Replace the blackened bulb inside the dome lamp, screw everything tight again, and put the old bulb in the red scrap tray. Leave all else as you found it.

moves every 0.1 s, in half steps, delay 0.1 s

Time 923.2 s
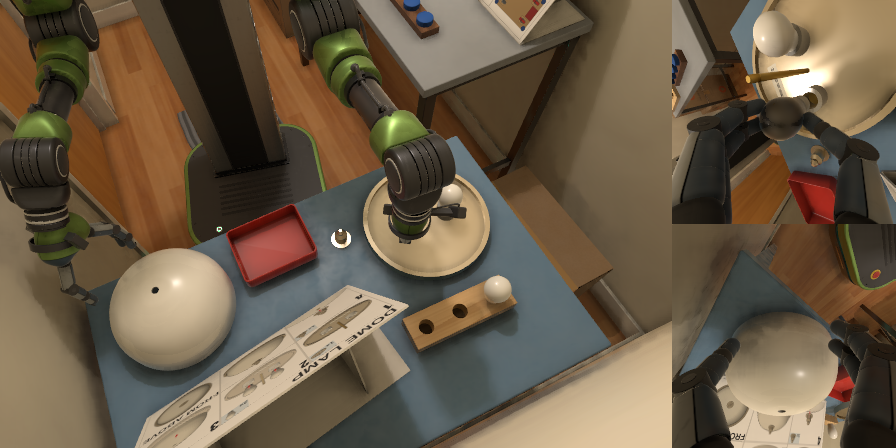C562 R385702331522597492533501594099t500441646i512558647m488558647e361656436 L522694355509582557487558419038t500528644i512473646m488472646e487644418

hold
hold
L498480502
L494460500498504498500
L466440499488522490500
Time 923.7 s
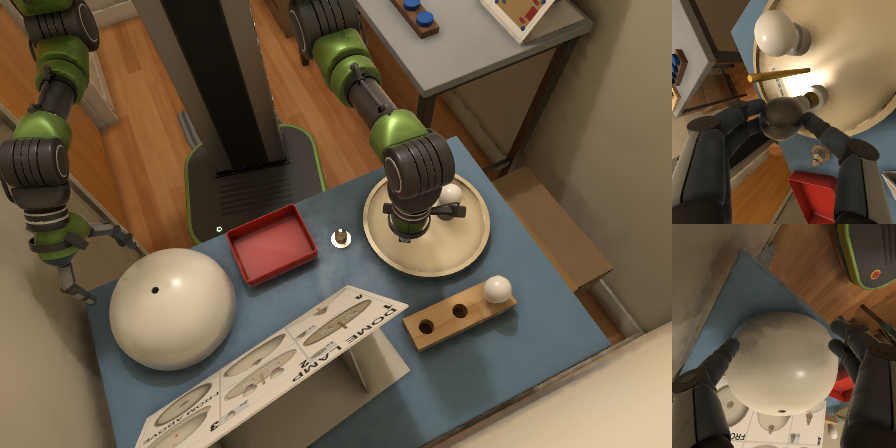C562 R385702331522597492533501594099t500441646i512558647m488558647e361656436 L522693356509582557487558419038t500528644i512473646m488472646e486645418

L432434498475542485500
L390446496465560479500
L358464495459568479500
L340490496457574480500
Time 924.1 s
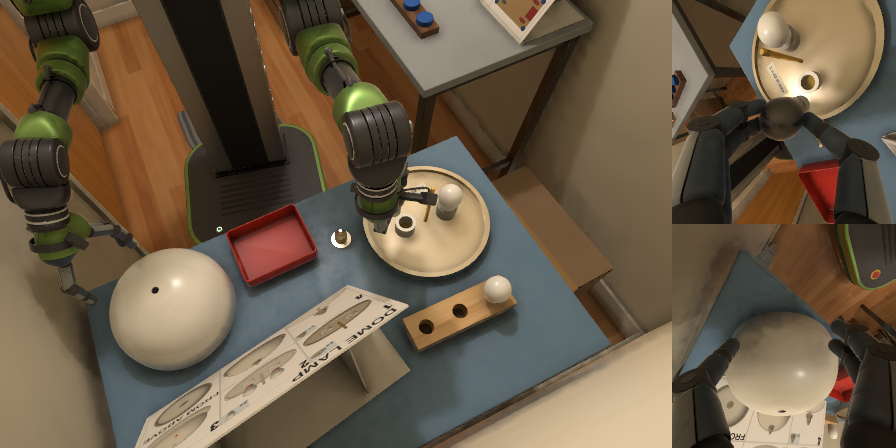C562 R385702331522597492533501594099t500441646i512558647m488558647e361656436 L511684354527587542473548417038t500528644i512473646m488472646e480649424

L334510496455574484500
L336528496452576488500
L338542496450578492500
L342554496446582498500
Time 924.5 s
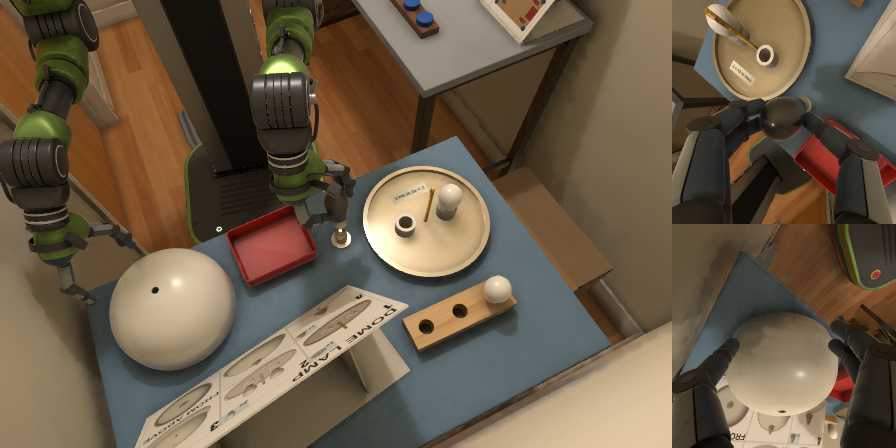C562 R384702331522597492533501594099t500441646i512558647m488558647e361656436 L486686352545589504443532424038t500528644i512473646m488472646e470655443

L348560493442586502500
L364562493442588508500
L384558492446582512500
L422542495460558509500
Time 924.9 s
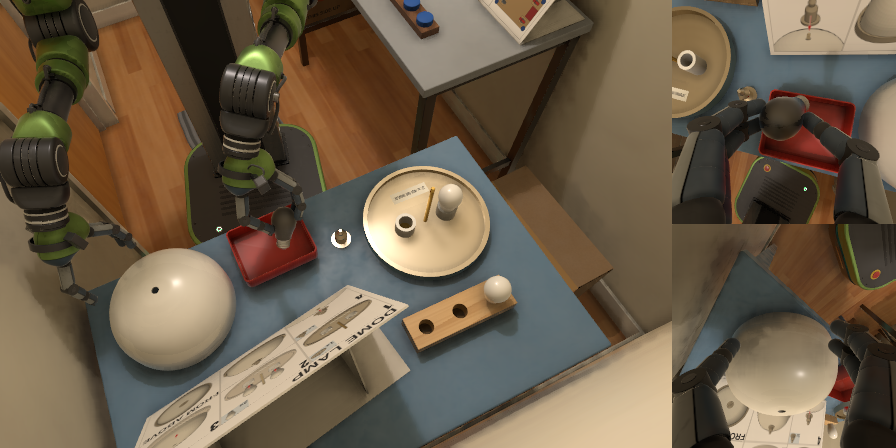C562 R385702331522597492533501594099t500441646i512558647m488558647e361656436 L462695349535584458413513452038t500528644i512473646m488472646e470656464

hold
hold
hold
L500500502498502502500
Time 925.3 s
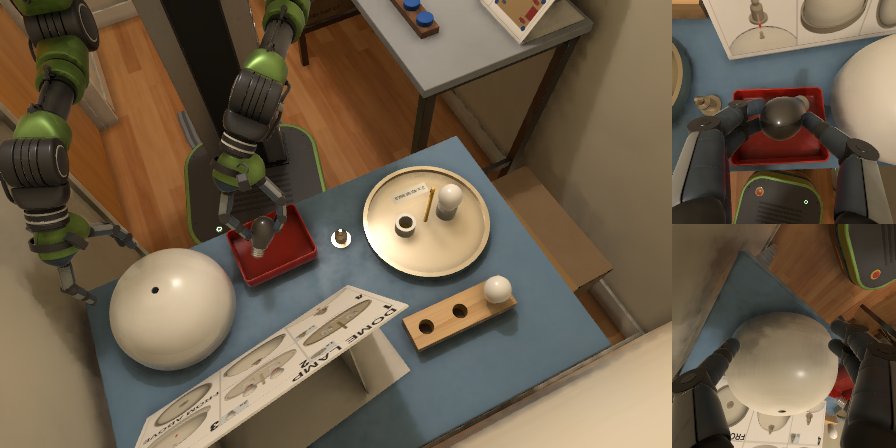C562 R385702331522597492533501594099t500441646i512558647m488558647e361656436 L454699348523578442405504468038t500527644i512473646m488472646e471655472

hold
hold
hold
L500518500t500477492i500519494m500520494
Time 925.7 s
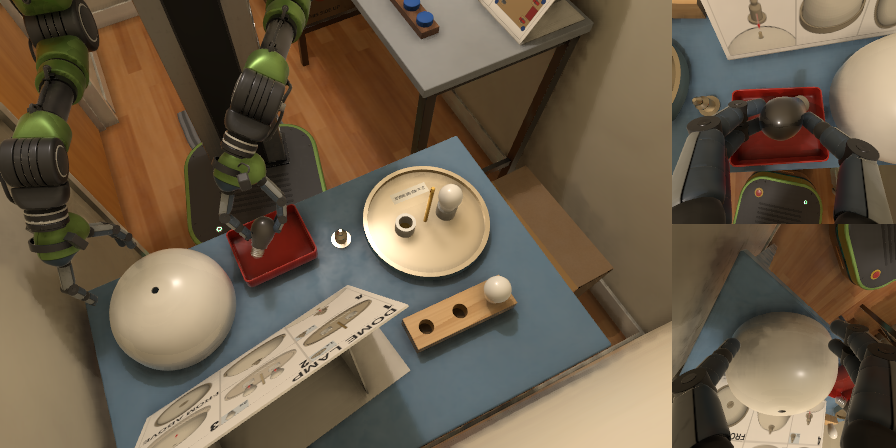C562 R385702331522597491533501594099t500441646i512558647m488558647e361656436 L454699348522578441405503469038t500527644i512473646m488472646e471655472

L500536500t500483495i500515496m500516496
L500552500t500486497i500512497m500513497
L500556502t500489498i500510498m500511498
L498546506t500490498i500508498m500509498
